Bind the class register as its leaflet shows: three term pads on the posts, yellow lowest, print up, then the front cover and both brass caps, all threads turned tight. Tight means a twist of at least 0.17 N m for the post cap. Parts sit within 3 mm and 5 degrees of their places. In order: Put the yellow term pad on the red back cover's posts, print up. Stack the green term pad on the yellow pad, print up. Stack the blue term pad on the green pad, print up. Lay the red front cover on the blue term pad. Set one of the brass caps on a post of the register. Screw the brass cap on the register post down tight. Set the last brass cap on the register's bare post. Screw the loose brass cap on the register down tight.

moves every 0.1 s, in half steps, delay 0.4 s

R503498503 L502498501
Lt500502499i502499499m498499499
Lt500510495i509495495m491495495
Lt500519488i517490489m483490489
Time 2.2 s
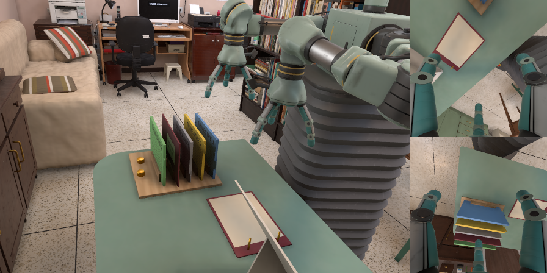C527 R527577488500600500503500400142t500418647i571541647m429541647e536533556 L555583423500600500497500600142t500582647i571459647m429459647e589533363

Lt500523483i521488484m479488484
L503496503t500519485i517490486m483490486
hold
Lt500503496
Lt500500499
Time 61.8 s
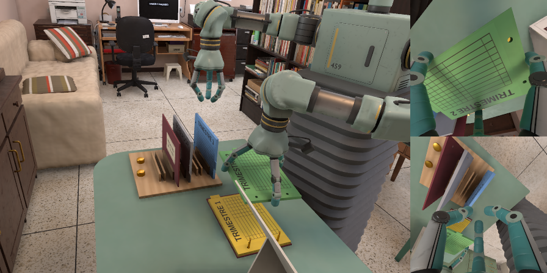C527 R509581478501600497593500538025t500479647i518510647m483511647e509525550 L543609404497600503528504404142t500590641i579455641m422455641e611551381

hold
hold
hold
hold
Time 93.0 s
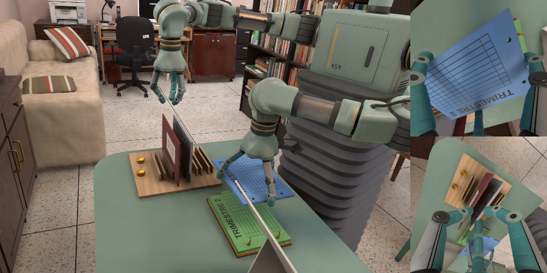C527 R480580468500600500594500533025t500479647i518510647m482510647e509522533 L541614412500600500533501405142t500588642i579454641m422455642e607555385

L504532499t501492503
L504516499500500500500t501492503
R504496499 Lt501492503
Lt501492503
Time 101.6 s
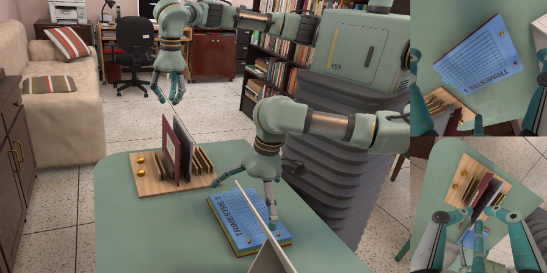C527 R480580468500600500594500533025t500479647i518510647m482510647e509522533 L540615402494599509521511403142t500604631i590448633m411448633e613555380

L506428542530538522500
L506428542530538524500
L506428542530538524500
L506428542528536525500
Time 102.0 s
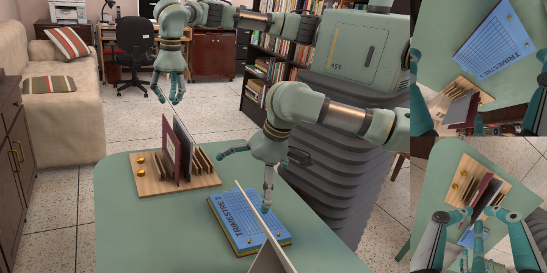C527 R480580468500600500594500533025t500479647i518510647m482510647e509522533 L540604408486596525500526403142t500604631i590448633m411448633e618555377

L506428540528536523500
L505428543528536523500
L505428543530536522500
L505428543530536522500
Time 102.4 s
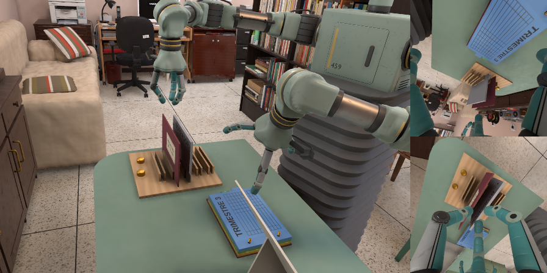C527 R480580468500600500594500533025t500479647i518510647m482510647e509522533 L540594415481588543478539411142t500604631i590448633m411448633e620555376

L505428543530536522500
L505428543530536522500
L505428543530536524500
L503428543528538525500
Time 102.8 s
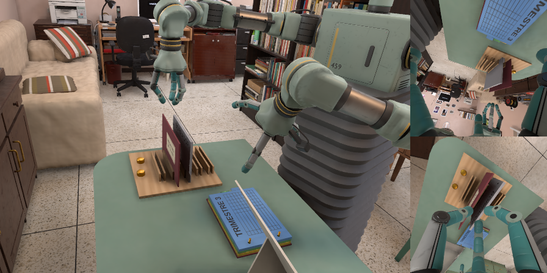C527 R480580468500600500594500533025t500479647i518510647m482510647e509522533 L541583422481578560456548424142t500604631i590448633m411448633e619554376

L505430543528536523500
L504434541525534522500
L504442534524530518500
L504456526519522515500
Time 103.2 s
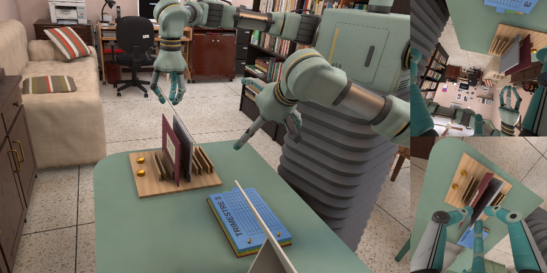C527 R480580468500600500594500533025t500479647i518510647m482510647e509522533 L541572429486566574437552442142t500604631i590448633m411448633e617554378

L504468520514516510500
L503480511
hold
hold
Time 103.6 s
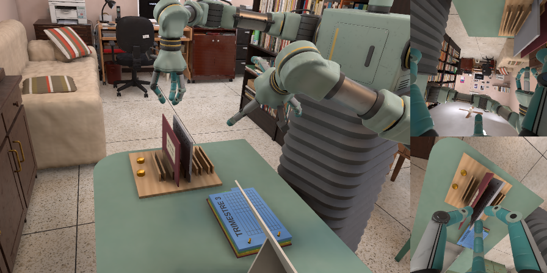C527 R480580468500600500594500533025t500479647i518510647m482510647e509522533 L541562435493554584423551461142t500604631i590448633m411448633e612552380

hold
hold
hold
hold
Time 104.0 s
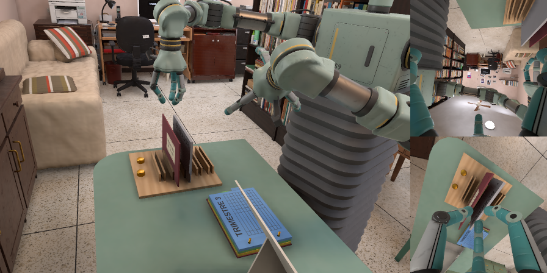C527 R480580468500600500594500533025t500479647i518510647m482510647e509522533 L542559437496550587419550468142t500604631i590448633m411448633e611552381

hold
L505500503
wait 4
R502506501
R502516501
R503536503
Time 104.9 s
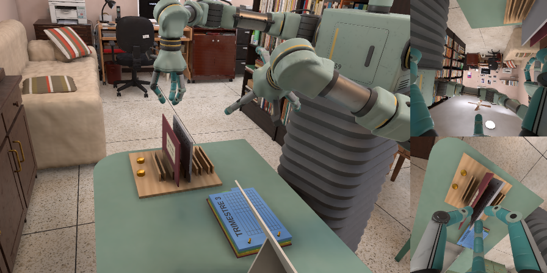C527 R480580468500600500594500533025t500479647i518510647m482510647e509522533 L542559437496550587419550468142t500604631i590448633m411448633e611552381

R503552503498502501500
R503570503
R503580503
R503578503
R503568503
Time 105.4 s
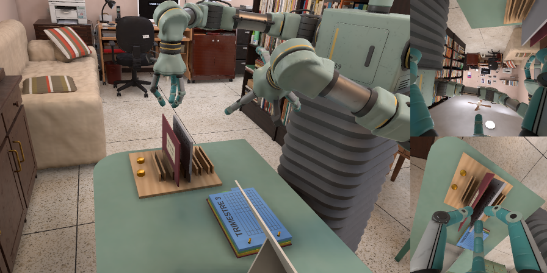C527 R480584468500600500594500533025t500479647i518510647m482510647e508525533 L542559437496550587419550468142t500604631i590448633m411448633e611552381

R502552501
R502540501
R504526501
R504516501
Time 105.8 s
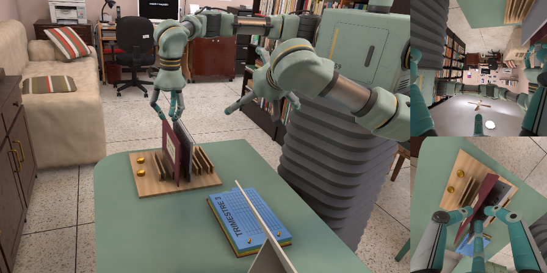C527 R480597468500600500595500533025t500479647i518510647m482510647e508532534 L542559437496550587419550468142t500604631i590448633m411448633e611552381

hold
hold
hold
hold
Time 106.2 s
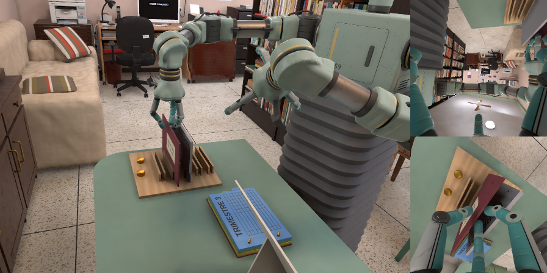C527 R480602468500600500595500533025t500479647i518510647m482510647e508535534 L542559437496550587419550468142t500604631i590448633m411448633e611552381

Rt500505500i496498500m504498500
Rt500506500i495497500m505497500
Rt500506500
Rt500506500i495497500m505497500
Rt500506500i495497500m505497500
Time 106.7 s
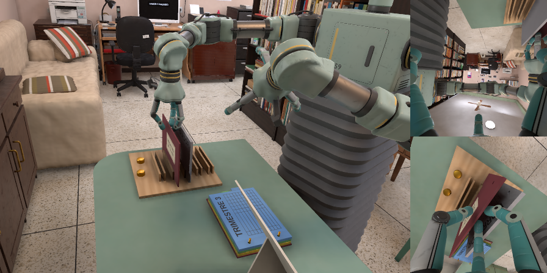C527 R480603468500600500595500533024t500480647i517510647m483510647e508536534 L542559437496550587419550468142t500604631i590448633m411448633e611552381

Rt500506500i495497500m505497500
Rt500501499i495497499m505497499
Rt500500499i499499499m506496499
Rm506496499
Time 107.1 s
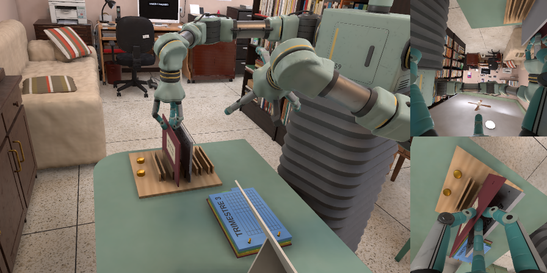C527 R480603468500600500595500533010t500488647i512507647m488507647e508536534 L542559437496550587419550468142t500604631i590448633m411448633e611552381

Rt500506498i494496497m505497497
Rt500516492i483490489m516490488
Rt500524486i473485480m525485478
Rt500525484i473483477m527483475
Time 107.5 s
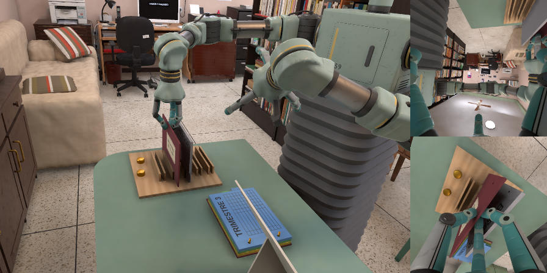C527 R480603468500600500595500533006t500487647i509506647m492505648e508536534 L542559437496550587419550468142t500604631i590448633m411448633e611552381

hold
Rm526483477
hold
hold
R504490499
